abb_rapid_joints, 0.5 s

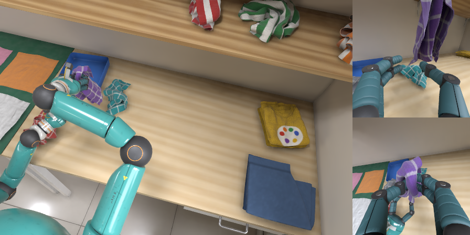R joints 145 46 -71 93 66 -85 172, 627 31 1122, 80 15 -58, 6 -98 -17, 1, tips 0 -8 143, 12 9 145, -12 10 145. L joints 52 21 -4 124 -164 46 -81, 631 96 940, 90 -43 5, -43 -90 -1, 35, tips 0 26 145, 12 -27 146, -12 -26 147. Torso joints 319. Base. Camera 112 -435 1842, 53 9 -84, 25 -97 6
T_ROB_R: MoveAbsJ [144.5,46.2,-70.7,93.1,65.7,-84.6,171.7], vmax, fine, tool0;
T_ROB_R: g_MoveTo 1.1;
T_ROB_R: Set_thumb [0.0,-8.3,142.6];
T_ROB_R: Set_index [11.5,9.4,144.8];
T_ROB_R: Set_middle [-11.5,10.4,145.1];
T_ROB_L: MoveAbsJ [52.1,20.7,-4.1,124.1,-163.9,46.2,-81.4], vmax, fine, tool0;
T_ROB_L: g_MoveTo 35.5;
T_ROB_L: Set_thumb [0.0,26.2,145.1];
T_ROB_L: Set_index [11.5,-26.6,146.3];
T_ROB_L: Set_middle [-11.5,-26.3,146.7];
Set_torso [318.6];
Set_base [0.0,0.0,0.0];

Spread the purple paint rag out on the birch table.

T_ROB_R: MoveAbsJ [144.5,46.2,-70.7,92.9,65.6,-84.5,171.6], vmax, fine, tool0;
T_ROB_R: g_MoveTo 0.0;
T_ROB_R: Set_thumb [0.0,14.1,129.1];
T_ROB_R: Set_index [11.5,-9.1,135.9];
T_ROB_R: Set_middle [-11.5,-8.6,135.9];
T_ROB_L: MoveAbsJ [53.6,19.7,-4.1,121.5,-163.8,45.0,-82.6], vmax, fine, tool0;
T_ROB_L: g_MoveTo 37.0;
T_ROB_L: Set_thumb [0.0,27.7,145.1];
T_ROB_L: Set_index [11.5,-26.6,145.7];
T_ROB_L: Set_middle [-11.5,-26.4,146.5];
Set_base [0.1,0.0,0.0];
